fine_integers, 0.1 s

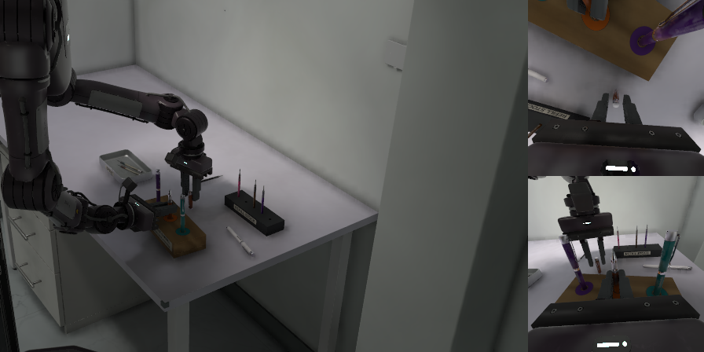R 349 96 75, 84 50 -21, 51 -86 0, 10. L 416 203 47, 0 0 -100, -66 75 0, 25. Base. Camera 204 -1387 998, 22 85 -48, 97 -22 6
34872,9632,7468,-21334,-5899,-17221,953,41563,20323,4662,11109,-29355,-16,2544,0,0,0

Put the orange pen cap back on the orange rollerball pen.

34879,9669,7462,-21313,-5889,-17226,49,41551,20361,3280,11120,-29362,-6,2544,-8,-20,4
